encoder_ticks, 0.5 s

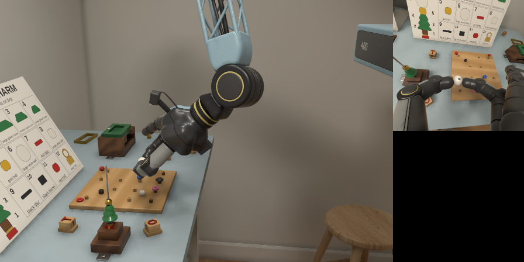R joints 16 59 20 137 21 -67 63, 635 -22 923, 72 -20 -66, -13 -98 15, 15, tips 0 -22 158, 30 109 169, 0 17 160, -30 108 169. Torso joints 679. Base. Camera 482 778 1261, 4 -95 -31, -100 -4 0
2229,2719,2279,3608,2282,1285,2767,15,0,-22,158,30,109,169,0,17,160,-30,108,169,679,0,0,2048

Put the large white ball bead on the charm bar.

2185,2595,2332,3614,2330,1399,2705,1,0,-19,157,30,105,171,0,12,158,-30,104,171,679,0,0,2048
